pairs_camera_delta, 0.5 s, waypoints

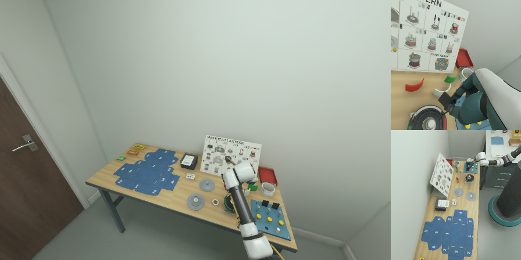R 260 296 729, -11 81 58, 78 -29 55, 0, tips 15 36 124, 16 55 126, 7 45 63, -10 42 57, -22 41 51. Base. Head -12 27. Camera 1592, 0 -89 -46

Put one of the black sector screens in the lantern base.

position x=-42 y=+16 z=-60 rotation rx=-0.2 ry=+27.0 rz=+13.9 thumb thumb_x=+1 thumb_y=+10 thumb_z=-3 index index_x=+1 index_y=-10 index_z=-3 middle middle_x=+0 middle_y=+0 middle_z=+0 ring ring_x=+0 ring_y=+0 ring_z=+0 little little_x=+1 little_y=-1 little_z=+0 | base forward=+0 left=+0 turn_left=+0.0
